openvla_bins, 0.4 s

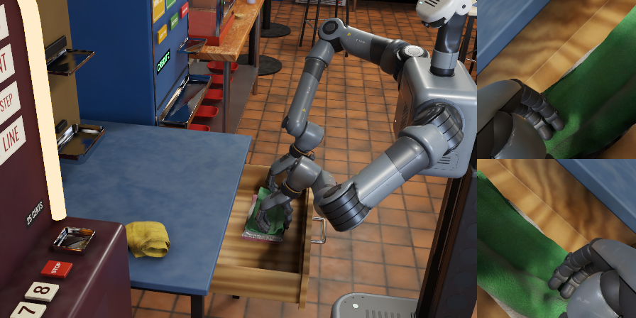R 153 106 1936, 13 88 47, -99 7 14, 40, tips 17 19 123, 26 75 125, 6 75 124, -15 74 121. L 117 201 1767, 13 90 42, 96 -1 -29, 39, tips 17 -19 123, 26 -75 124, 6 -74 124, -15 -74 121. Base. Camera 1705, 3 -88 -48

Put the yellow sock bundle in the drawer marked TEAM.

130 122 125 127 129 126 101 128 128 128 128 128 128 128 128 128 128 128 128 130 122 125 128 129 127 88 128 129 128 128 128 127 128 128 129 128 127 128 128 128 128
